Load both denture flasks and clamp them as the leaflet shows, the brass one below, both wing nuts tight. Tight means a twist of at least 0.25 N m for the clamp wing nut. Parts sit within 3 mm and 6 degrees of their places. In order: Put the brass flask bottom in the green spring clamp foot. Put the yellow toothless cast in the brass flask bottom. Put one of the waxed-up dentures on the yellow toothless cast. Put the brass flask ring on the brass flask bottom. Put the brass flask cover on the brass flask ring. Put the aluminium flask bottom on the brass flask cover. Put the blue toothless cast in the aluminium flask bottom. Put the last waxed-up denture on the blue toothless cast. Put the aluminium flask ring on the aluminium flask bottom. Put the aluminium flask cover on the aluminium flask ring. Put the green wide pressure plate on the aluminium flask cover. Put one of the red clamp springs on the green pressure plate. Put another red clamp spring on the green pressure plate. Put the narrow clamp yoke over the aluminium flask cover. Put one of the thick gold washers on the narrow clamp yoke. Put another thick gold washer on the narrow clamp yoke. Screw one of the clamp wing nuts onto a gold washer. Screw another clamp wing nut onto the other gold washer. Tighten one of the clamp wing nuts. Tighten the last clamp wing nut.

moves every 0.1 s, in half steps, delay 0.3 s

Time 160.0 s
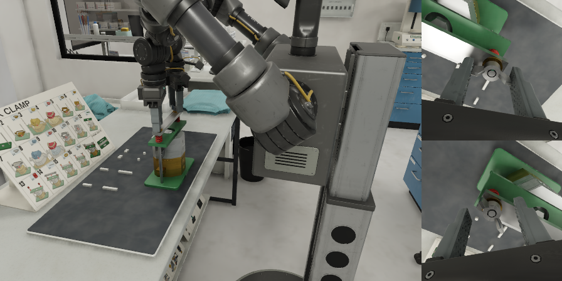C525 R471588497500600500562500422056e502502549 L461588457500600500519500402046e468488401

R500500500500392500500e509486495 L500502500500384500500e490510497
R500500498500392500500 L500502500500384500500
R502498500500394500500 L502500500500384500500
R502498500500394500500e509488495 L502500500500384500500
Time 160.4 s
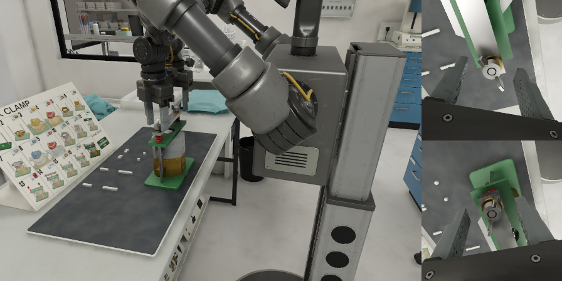C525 R471588497500600500597500475056e502500548 L461588457500600500578500438056e466489399

R500498500500392500500 L500500500500384500500
R500500500500392500500 L498500500500384500500e492508497
R500500498498392500500 L500498500500382500500
R500500500500394500500e509486493 L500500500500384500500
